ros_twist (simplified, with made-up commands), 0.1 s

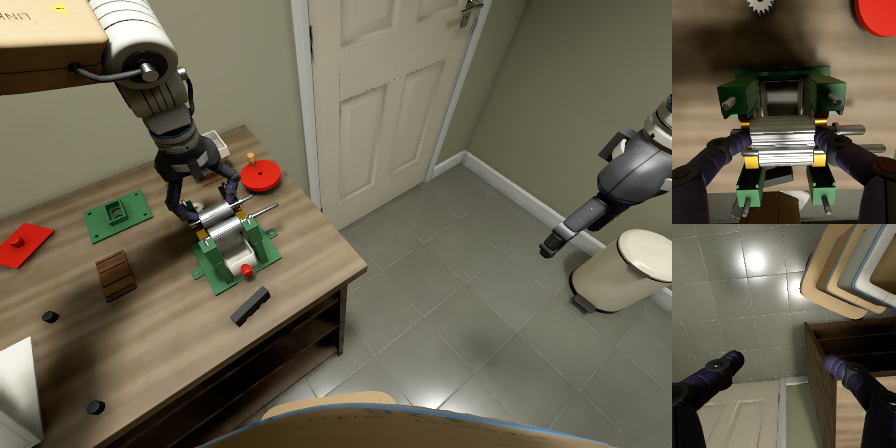R 271 -336 256, 0 0 -100, -35 94 0, 69, tips 0 -43 146, 0 42 147. L 478 169 141, 0 0 -100, 48 -88 0, 52, tips 0 33 145, 0 -35 146. Base. Camera 91 -11 576, 59 -7 -80, -13 -99 0

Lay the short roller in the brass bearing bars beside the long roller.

right_twist: {linear: {x: 0.000, y: 0.000, z: 0.000}, angular: {x: 0.00, y: 0.00, z: 0.00}}
right_gripper: {position: 0.069}
right_thumb: {thumb_x: 0.000, thumb_y: 0.000, thumb_z: 0.000}
right_index: {index_x: 0.000, index_y: 0.000, index_z: 0.000}
left_twist: {linear: {x: -0.002, y: -0.001, z: -0.031}, angular: {x: 0.02, y: 0.01, z: -0.03}}
left_gripper: {position: 0.037}
left_thumb: {thumb_x: 0.000, thumb_y: 0.000, thumb_z: 0.000}
left_index: {index_x: 0.000, index_y: 0.000, index_z: 0.000}
cmd_vel: {linear: {x: 0.000, y: 0.000}, angular: {z: 0.00}}
